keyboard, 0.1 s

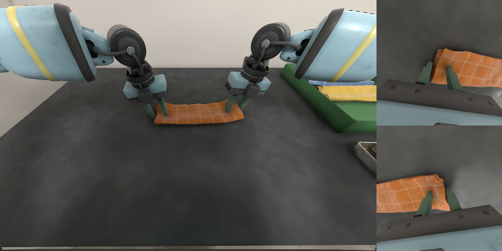R 161 296 340, -15 99 -1, 98 15 10, 34. L -101 296 316, 16 99 2, 98 -16 10, 34. Base. Head 0 49. Camera 312, 0 75 66, 100 0 0

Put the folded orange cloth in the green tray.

L> x1
